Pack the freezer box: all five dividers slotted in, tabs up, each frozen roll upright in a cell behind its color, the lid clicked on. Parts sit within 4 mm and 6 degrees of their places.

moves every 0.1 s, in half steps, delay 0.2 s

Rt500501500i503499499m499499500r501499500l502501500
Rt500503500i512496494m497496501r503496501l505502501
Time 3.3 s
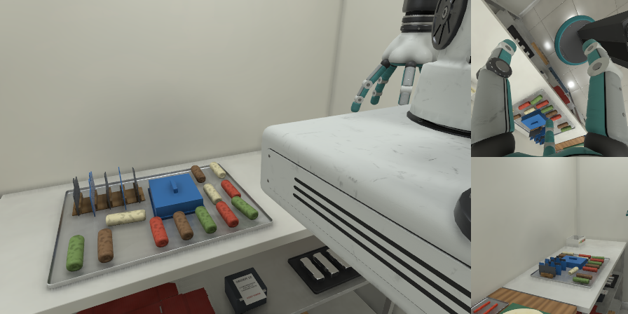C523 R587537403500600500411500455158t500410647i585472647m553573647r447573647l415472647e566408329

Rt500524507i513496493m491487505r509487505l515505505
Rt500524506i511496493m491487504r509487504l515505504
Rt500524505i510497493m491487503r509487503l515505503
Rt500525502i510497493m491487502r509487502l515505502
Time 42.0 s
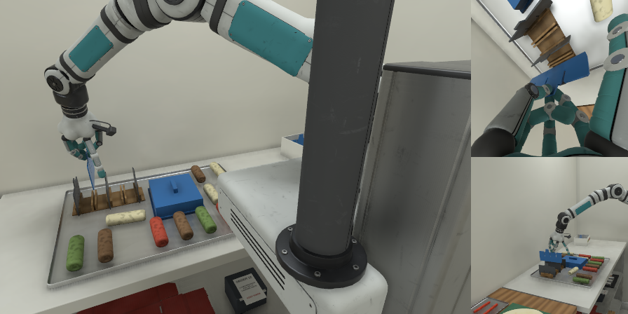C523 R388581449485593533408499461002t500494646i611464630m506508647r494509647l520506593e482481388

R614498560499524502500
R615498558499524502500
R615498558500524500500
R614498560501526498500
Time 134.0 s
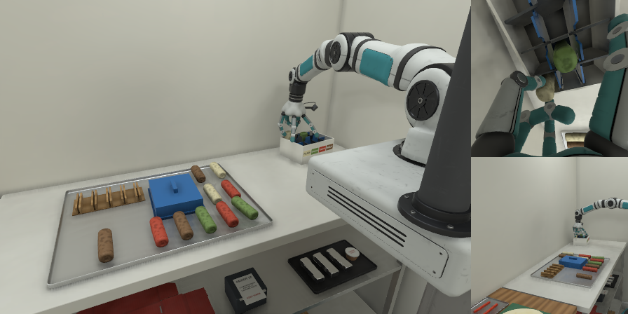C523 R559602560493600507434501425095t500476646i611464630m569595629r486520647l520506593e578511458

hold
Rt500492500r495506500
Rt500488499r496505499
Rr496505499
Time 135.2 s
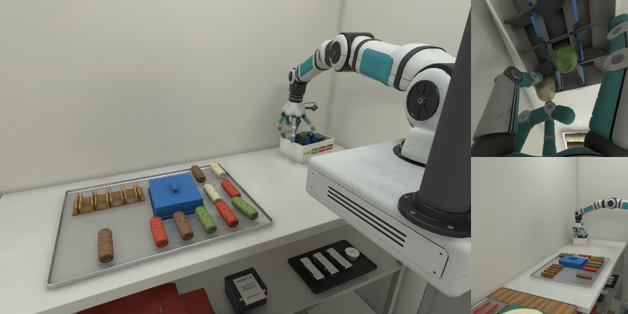C523 R559602560493600507434501425106t500467646i611464630m569595629r481526647l520506593e578511458

R501490496
R501478496
R500464496
R496456492500502500500
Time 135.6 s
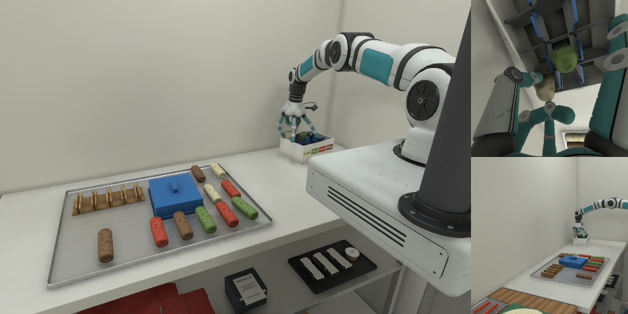C523 R559602560493600507434501425106t500467646i611464630m569595629r481526647l520506593e578511458

R483460477500512500500
R467468456498522499500
R445480430496536499500
R426492411496548499500
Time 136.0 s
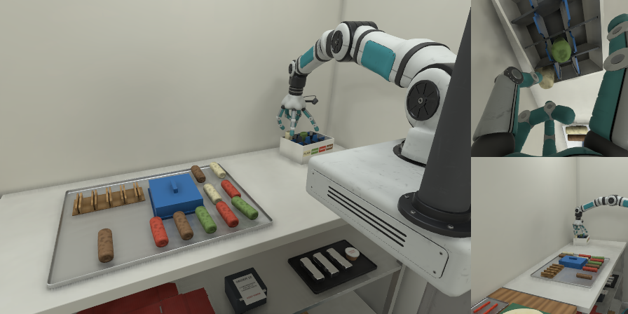C523 R558594558494600508431501428106t500467646i611464630m569595629r481526646l520506593e578502456

R420500400496552499500
R417502397494554498500
R417504397494556500500
R416504399494556500500
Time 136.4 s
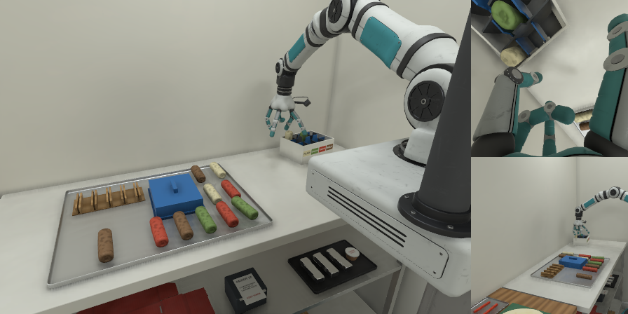C523 R543592540497600507411500454106t500467646i611464630m569595629r481526646l520506593e570485447

R418502399493556502500
R418502399495556502500
R420504400495556502500
R419504402495556502500
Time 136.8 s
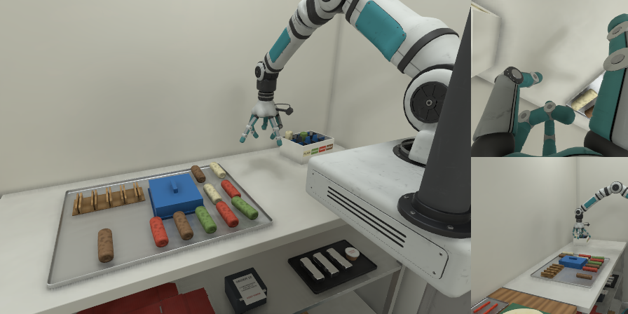C523 R526593520500600504400500490106t500467646i611464630m569595629r481526646l520506593e561475438

R419502402495556502500
R421502403494556504500
R421502403496556505500
R421504403496556505500
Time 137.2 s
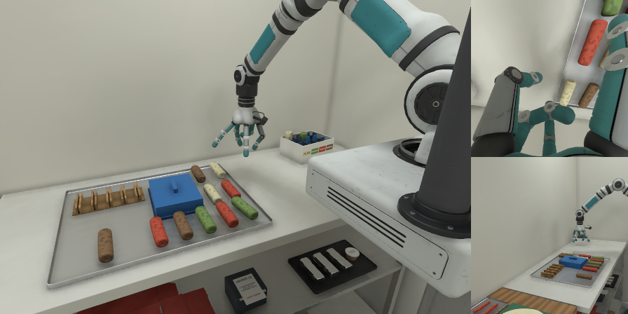C523 R505594496499600501407499538106t500467646i611464630m569595629r481526646l520506593e552470428

R421502403496556505500
R423502403498556506500
R423502401498556506500
R423502401497556508500
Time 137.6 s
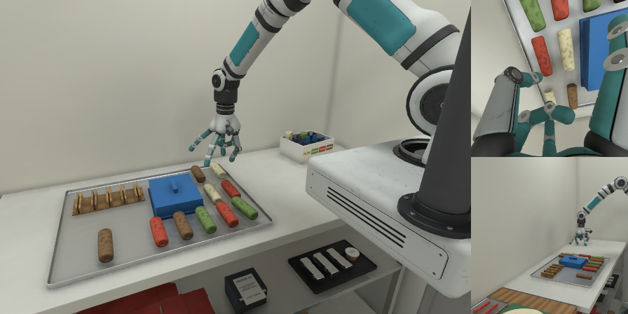C523 R486595474497600500432498573106t500467646i611464630m569595629r481526646l520506593e544467419

R423502403497556508500
R423502403498556506500
R423504401500556506500
R425504402500556506500
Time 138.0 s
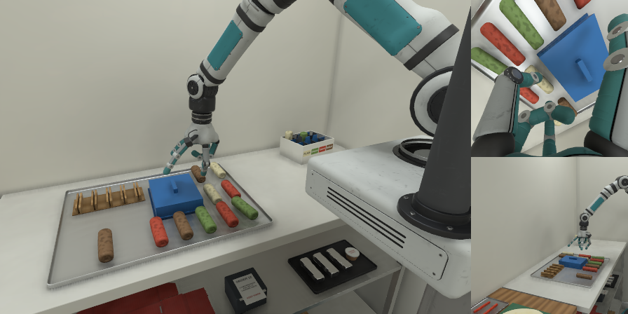C523 R468596452492600501469497595106t500467646i611464630m569595629r481526646l520506593e537467409

R425502402500556506500
R425502402502556505500
R426502400502556505500
R426502400502556505500
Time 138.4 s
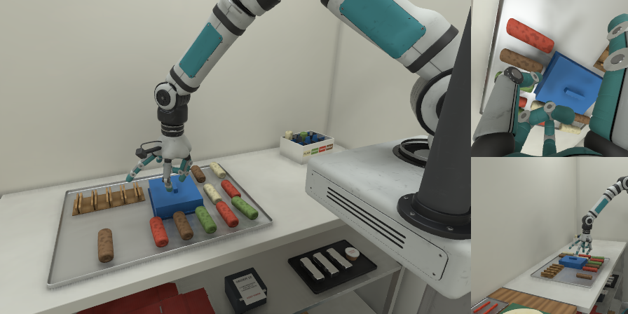C523 R450598431490599505511496599106t500467646i611464630m569595629r481526646l520506593e529469398

R426502400502554505500
R427506403502552505500
R436516413502546505500
R447530425503536503500
